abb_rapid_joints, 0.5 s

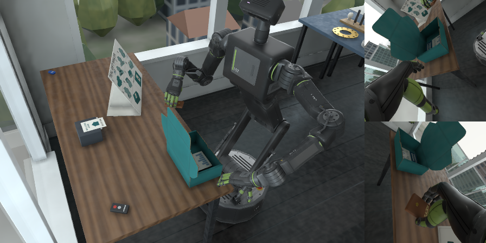R joints -3 20 9 139 42 -95 -23, 355 -217 113, 13 -4 -99, 76 64 8, 48, tips 14 5 124, 21 68 125, 4 69 125, -13 65 122, -27 66 109. L joints 94 67 -115 75 -38 55 84, 500 383 115, 17 -3 -99, -21 98 -6, 96, tips 15 17 120, 21 -110 121, 4 -111 123, -12 -111 119, -28 -108 100. Torso joints 444. Base. Camera 1146 803 1134, -48 -57 -66, -79 62 3
T_ROB_R: MoveAbsJ [-3.3,20.3,9.0,139.3,42.2,-94.7,-22.5], vmax, fine, tool0;
T_ROB_R: g_MoveTo 47.8;
T_ROB_R: Set_thumb [14.1,5.4,124.5];
T_ROB_R: Set_index [20.9,67.7,125.0];
T_ROB_R: Set_middle [3.7,68.5,125.0];
T_ROB_R: Set_ring [-12.7,64.8,122.0];
T_ROB_R: Set_little [-27.2,65.7,109.1];
T_ROB_L: MoveAbsJ [93.6,66.8,-114.7,74.9,-38.4,55.4,84.2], vmax, fine, tool0;
T_ROB_L: g_MoveTo 96.0;
T_ROB_L: Set_thumb [15.1,16.5,120.3];
T_ROB_L: Set_index [20.7,-109.9,121.4];
T_ROB_L: Set_middle [3.6,-110.7,123.0];
T_ROB_L: Set_ring [-12.4,-111.2,119.1];
T_ROB_L: Set_little [-27.7,-108.4,99.5];
Set_torso [444.0];
Set_base [0.0,0.0,0.0];

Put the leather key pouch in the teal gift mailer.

T_ROB_R: MoveAbsJ [13.9,13.2,-13.9,129.4,36.1,-96.9,-22.0], vmax, fine, tool0;
T_ROB_R: g_MoveTo 33.2;
T_ROB_R: Set_thumb [14.1,23.4,123.5];
T_ROB_R: Set_index [20.3,57.8,122.2];
T_ROB_R: Set_middle [3.9,62.9,123.0];
T_ROB_R: Set_ring [-12.6,64.3,121.9];
T_ROB_R: Set_little [-27.3,65.6,109.1];
T_ROB_L: MoveAbsJ [93.8,66.9,-114.8,75.1,-38.5,55.5,84.4], vmax, fine, tool0;
T_ROB_L: Set_thumb [15.2,16.4,120.4];
T_ROB_L: Set_middle [3.6,-111.3,123.4];
T_ROB_L: Set_ring [-12.2,-110.6,119.0];
T_ROB_L: Set_little [-27.5,-108.8,99.3];
Set_base [0.0,-0.1,0.0];
